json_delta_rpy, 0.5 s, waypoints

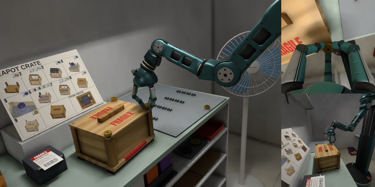R 601 -5 179, 2 -1 -100, -89 -46 -2, 21, tips 0 -18 151, 16 9 151, -17 10 151. Base. Camera 147 851 619, 45 -81 -37, -89 -45 -11

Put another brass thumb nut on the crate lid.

{"arm": {"position": {"x": 0.7, "y": -1.1, "z": -1.2}, "rotation": {"roll": -0.2, "pitch": -0.2, "yaw": -11.2}, "grip": 0.13, "thumb": {"thumb_x": 0.0, "thumb_y": -1.2, "thumb_z": 0.1}, "index": {"index_x": 1.0, "index_y": 0.0, "index_z": 0.0}, "middle": {"middle_x": -0.7, "middle_y": 0.1, "middle_z": 0.6}}}
